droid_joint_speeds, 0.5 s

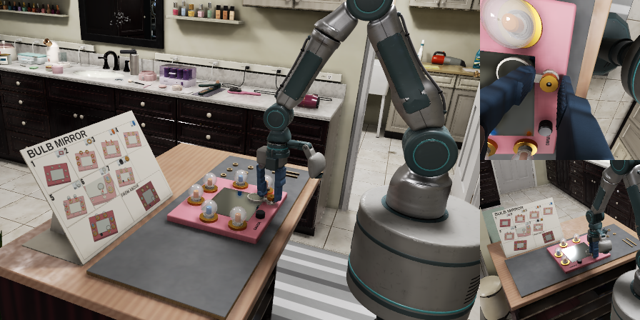R joints -28 25 130 2 29 -78, 369 186 62, -7 -1 -100, -97 -24 7, 36. Torso joints 200. Base. Camera -321 1061 609, 65 -67 -37, -70 -71 6

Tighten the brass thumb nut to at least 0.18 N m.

[-0.02, -0.01, 0.02, -0.29, -0.06, -1.78, 0.60, 0.000, 0.000, 0.000, 0.000]
